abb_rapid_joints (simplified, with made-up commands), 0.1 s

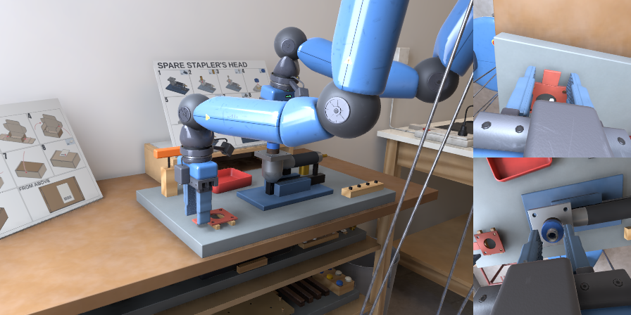R joints -42 17 92 -8 -101 42, 460 86 203, 20 -1 -98, -3 -100 0, 32. L joints 19 1 88 0 -89 70, 418 332 61, 0 -1 -100, 100 -2 0, 45. Torso joints 845. Base. Camera -310 746 419, 79 -56 -27, -57 -82 2
T_ROB_R: MoveAbsJ [-42.1,16.9,92.2,-8.1,-101.0,41.6], v10, fine, tool0;
T_ROB_R: g_MoveTo 32.3;
T_ROB_L: MoveAbsJ [19.2,0.5,88.5,0.3,-89.0,69.9], v10, fine, tool0;
T_ROB_L: g_MoveTo 44.9;
Set_torso [845.0];
Set_base [0.0,0.0,0.0];

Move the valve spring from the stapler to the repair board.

T_ROB_R: MoveAbsJ [-42.1,16.8,91.8,-8.1,-100.4,41.7], v40, fine, tool0;
T_ROB_L: MoveAbsJ [19.2,0.5,88.4,0.3,-89.0,69.9], v10, fine, tool0;
Set_base [0.0,-0.1,0.0];
